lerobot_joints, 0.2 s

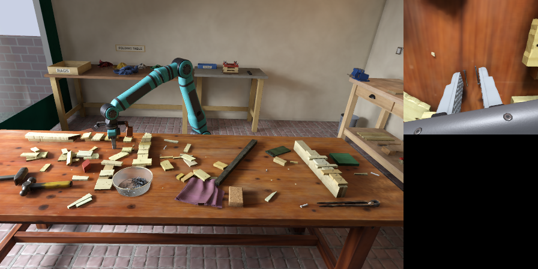R joints 50 14 102 0 64 -156, 514 -534 782, 0 1 -100, -96 -28 0, 25. Base. Camera 1886 -17 1543, -90 1 -44, 0 100 4
{"j1.pos": 49.7, "j2.pos": 13.8, "j3.pos": 102.1, "j4.pos": 0.2, "j5.pos": 64.3, "j6.pos": -155.9, "grip.pos": 23, "forward.pos": 0.0, "left.pos": 0.0, "turn_left.pos": 0.0}

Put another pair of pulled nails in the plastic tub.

{"j1.pos": 49.7, "j2.pos": 13.8, "j3.pos": 102.2, "j4.pos": 0.2, "j5.pos": 64.2, "j6.pos": -155.9, "grip.pos": 20, "forward.pos": 0.1, "left.pos": 0.0, "turn_left.pos": 0.0}
